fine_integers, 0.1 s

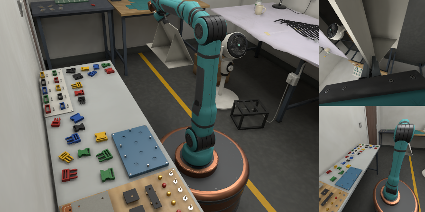R -333 -624 1038, -60 -28 -75, 79 -37 -50, 3. Base. Camera 1007 482 1632, -61 -51 -60, -66 75 4
-33301,-62388,103822,-22526,-16770,10426,285,0,0,0

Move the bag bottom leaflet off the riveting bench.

-33362,-62394,96215,-22491,-16750,10400,0,5,-6,2
